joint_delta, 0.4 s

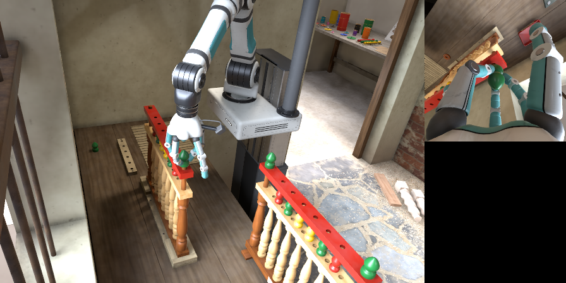R joints -46 20 100 -1 60 46, 430 380 426, 1 -1 -100, 100 1 1, 20, tips 0 -16 146, 89 -29 145, 11 16 147, -11 15 146, -99 -32 140. Torso joints 866. Base. Camera 713 1169 1004, -36 -77 -52, -92 38 7

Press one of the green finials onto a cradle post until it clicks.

R501496509500494499485t500528479i501500499m481475478r519478480l499500500 B500500500
